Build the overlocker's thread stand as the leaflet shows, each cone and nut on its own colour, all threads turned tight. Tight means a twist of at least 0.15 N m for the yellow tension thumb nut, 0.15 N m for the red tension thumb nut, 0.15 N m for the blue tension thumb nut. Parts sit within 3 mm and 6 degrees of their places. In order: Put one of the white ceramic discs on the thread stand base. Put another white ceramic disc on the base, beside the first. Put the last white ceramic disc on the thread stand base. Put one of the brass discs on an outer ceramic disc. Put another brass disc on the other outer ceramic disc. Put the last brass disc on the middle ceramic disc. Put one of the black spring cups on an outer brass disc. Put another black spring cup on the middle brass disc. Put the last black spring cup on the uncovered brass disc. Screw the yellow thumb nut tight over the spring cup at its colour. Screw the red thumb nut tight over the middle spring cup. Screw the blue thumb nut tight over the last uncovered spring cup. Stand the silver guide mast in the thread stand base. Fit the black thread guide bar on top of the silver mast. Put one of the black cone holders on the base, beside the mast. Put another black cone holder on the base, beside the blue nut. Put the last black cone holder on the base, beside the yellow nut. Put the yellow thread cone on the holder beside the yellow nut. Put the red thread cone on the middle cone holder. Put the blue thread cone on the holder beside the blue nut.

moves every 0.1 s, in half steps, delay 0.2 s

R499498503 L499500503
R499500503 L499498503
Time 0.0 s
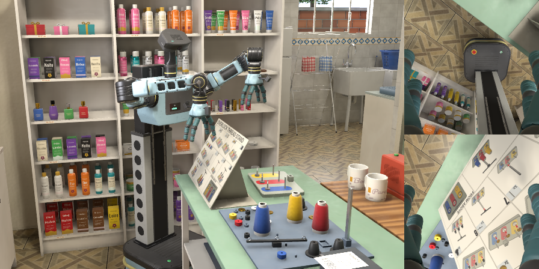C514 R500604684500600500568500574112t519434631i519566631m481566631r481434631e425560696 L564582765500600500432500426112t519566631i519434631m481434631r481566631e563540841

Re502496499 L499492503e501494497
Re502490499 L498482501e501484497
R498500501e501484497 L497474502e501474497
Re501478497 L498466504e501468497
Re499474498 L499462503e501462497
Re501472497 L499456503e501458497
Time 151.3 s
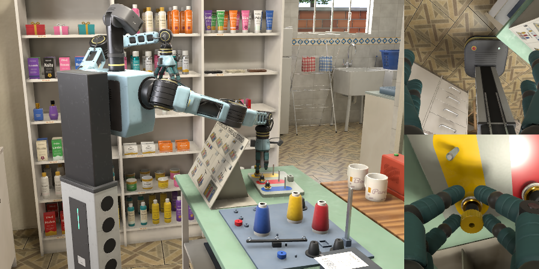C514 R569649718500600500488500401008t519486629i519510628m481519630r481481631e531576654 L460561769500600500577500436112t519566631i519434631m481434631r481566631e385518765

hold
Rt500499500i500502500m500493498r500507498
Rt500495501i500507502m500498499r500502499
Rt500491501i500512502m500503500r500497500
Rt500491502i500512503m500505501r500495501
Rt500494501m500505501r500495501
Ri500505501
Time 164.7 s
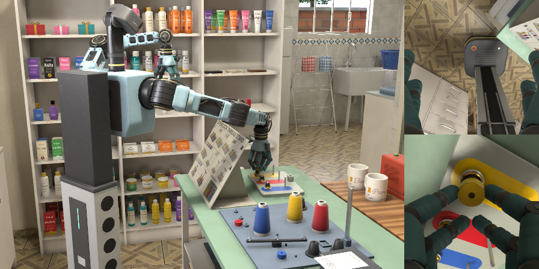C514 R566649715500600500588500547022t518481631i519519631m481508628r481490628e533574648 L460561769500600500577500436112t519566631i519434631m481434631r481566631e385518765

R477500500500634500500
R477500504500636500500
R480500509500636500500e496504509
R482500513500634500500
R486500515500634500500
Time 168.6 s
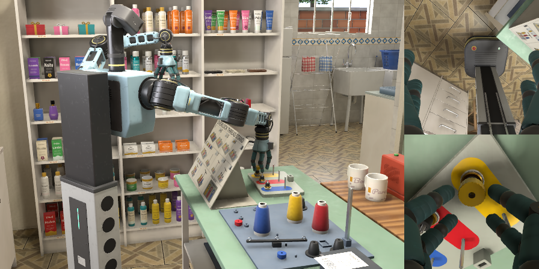C514 R568649716500600500545500589033t518475631i519524631m481524631r481476631e532575651 L460561769500600500577500436112t519566631i519434631m481434631r481566631e385518765

R490498519500366500500
R487498517499366498500
R483498514499366498500
R481498511502366499500
R479498508500364500500
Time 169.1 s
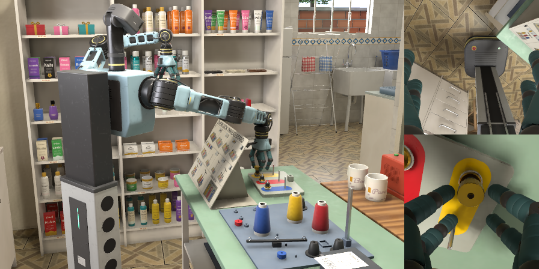C514 R568649721499600500452500588033t518475631i519524631m481524631r481476631e530574658 L460561769500600500577500436112t519566631i519434631m481434631r481566631e385518765

R479498503500364500500e501496502
R476498498500366500500e506494494
R476498495500370500500t500505500i500495500m500496500r500505500e507494492
R482498492500390500500
R486498492500416500500t500505500i500495500m500495500r500505500
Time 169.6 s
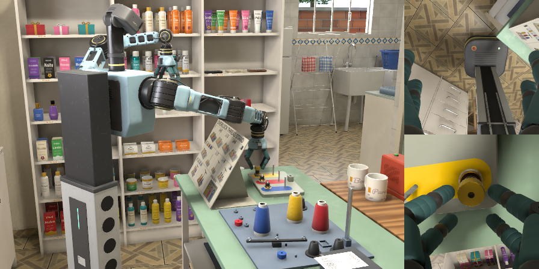C514 R563649723500600500401500489033t518475631i519524631m481524631r481476631e530573657 L460561769500600500577500436112t519566631i519434631m481434631r481566631e385518765

R492500493500450500500t500505500i500495500m500496500r500505500
Rt500499500i500499500m500496500
Rt500502499i500496499m500498499r500503499
Rt500506498i500491497m500494498r500507497
Rt500508497i500489496m500493497r500508496
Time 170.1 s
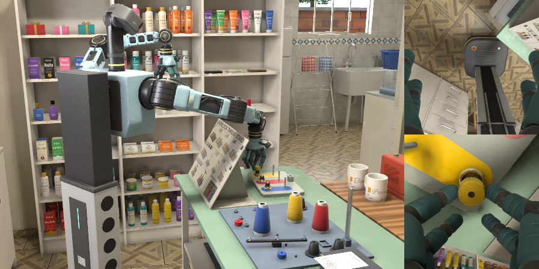C514 R561649722500600500424500435024t518480631i519520632m481519631r481483631e531573654 L460561769500600500577500436112t519566631i519434631m481434631r481566631e385518765

Rm500493498
Rt500507498r500504499
R499496498500514500500t500511497i500483494m500491497r500508497
R503496501500536500500t500517494i500475489m500485493r500515493
R508496502502568499500i500474488m500486493r500514493
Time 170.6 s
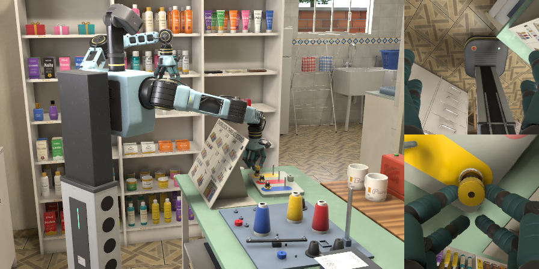C514 R561650722500600500424500435022t518481630i519519631m481511628r481491628e531573655 L460561769500600500577500436112t519566631i519434631m481434631r481566631e385518765

R514496504502602499500t500518493i500473488m500488494r500513494
R517496502500624500500r500512494
R520496498500634500500e491496521
R519498493500636500500
R519496489499636498500
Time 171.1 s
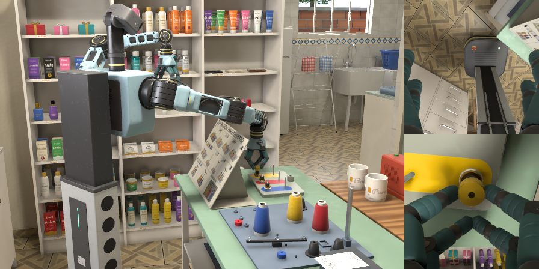C514 R564649723500600500401500488021t518482631i519519631m481507627r481495626e530574657 L460561770500600500577500436112t519566631i519434631m481434631r481566631e384518765

R514496485500636500500
R512496481500636500500
R509498479500638500500
R505498476500638500500e505498485
R499496475500636500500
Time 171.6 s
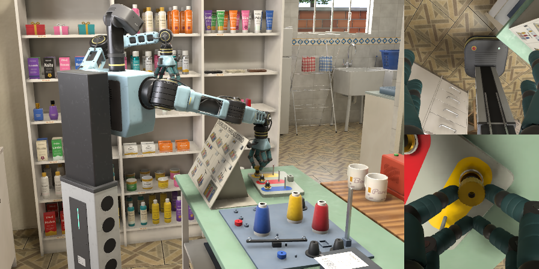C514 R568649721500600500442500582021t518482631i519519631m481507627r481495626e530574657 L460561770500600500577500436112t519566631i519434631m481434631r481566631e384518765

R495496475500636500500
R490498478500636500500
R485498478500638500500
R481498483500638500500e507500480
R479498487501638502500e506498483
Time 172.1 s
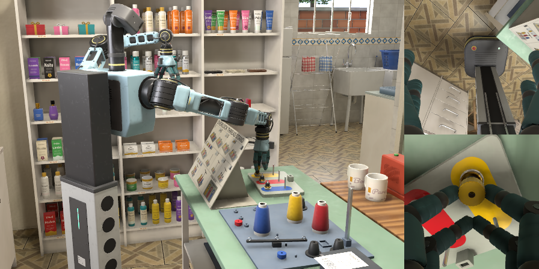C514 R568650716500600500546500589021t518482631i519519631m481507627r481495626e532574651 L460561769500600500577500436112t519566631i519434631m481434631r481566631e384518765

R478498490501636502500
R476498495501636502500
R478498499500624500500
R482496501500598500500
R485496502500576500500
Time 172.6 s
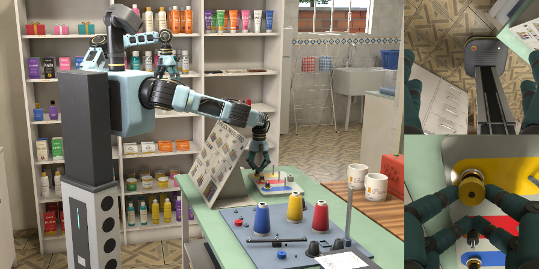C514 R564650714500600500600500501021t518482631i519519631m481507627r481495626e534575646 L460561769500600500577500436112t519566631i519434631m481434631r481566631e385518765

R488498503501566502500
R489498504501564502500e499500510
R489496504500564500500
R491496505500564500500
R492498507500562500500
